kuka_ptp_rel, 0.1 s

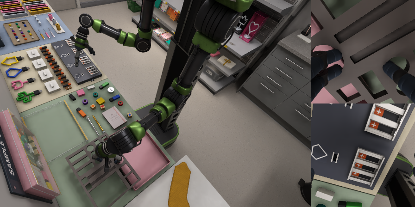R joints 32 -6 117 35 -90 124, 422 -360 958, 0 0 -100, -87 -50 0, 126, tips 0 -75 146, 12 74 147, -12 74 147. L joints 16 8 95 28 -73 134, 559 304 919, 1 0 -100, 88 -48 0, 53, tips 0 35 145, 12 -35 147, -12 -35 147. Torso joints 730. Base. Camera 612 554 1730, -43 -41 -80, -83 54 16

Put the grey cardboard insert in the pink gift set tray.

L: PTP_REL {A1 1.15, A2 -2.94, A3 3.10, A4 0.71, A5 -0.74, A6 -1.42}
L: GRIP(37.8)
